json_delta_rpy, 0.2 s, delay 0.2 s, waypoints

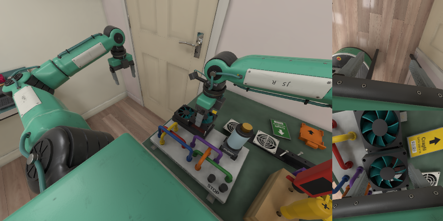R 455 166 106, 0 0 -100, 100 1 0, 79. L 403 632 112, 0 0 -100, 100 -2 0, 96. Base. Camera 113 58 474, 51 47 -72, 68 -73 0

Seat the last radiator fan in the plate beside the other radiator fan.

{"right": {"position": {"x": -0.5, "y": 0.3, "z": -8.5}, "rotation": {"roll": 0.0, "pitch": 0.1, "yaw": -0.1}, "grip": 0.67}, "left": {"position": {"x": 0.7, "y": -0.1, "z": 0.1}}, "base": {"forward": 0.2, "left": 0.2, "turn_left": 0.0}}
